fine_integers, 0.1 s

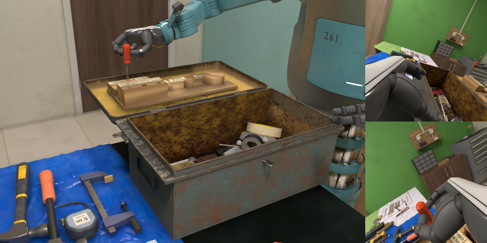R 604 -348 1039, 78 52 -35, 56 -83 2, 6, tips 18 32 107, 18 60 109, 6 45 62. L 377 159 1004, 1 -92 -39, -99 4 -12, 96, tips 15 12 123, 21 -106 124, 4 -106 125. Base. Camera 1090 452 1321, -58 -68 -45, -77 64 2
60398,-34796,103853,-22442,-7100,-15613,642,1757,3151,10664,1815,6047,10856,646,4541,6223,37721,15924,100421,14276,-16102,10711,9600,1515,1194,12311,2121,-10562,12425,406,-10615,12531,0,0,0

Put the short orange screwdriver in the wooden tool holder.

60192,-34756,102886,-22273,-6841,-15799,0,1722,3842,10270,2008,5038,10254,649,4543,6213,37722,15924,100418,14277,-16102,10711,9600,1513,1192,12311,2123,-10561,12426,406,-10614,12531,6,-8,-1
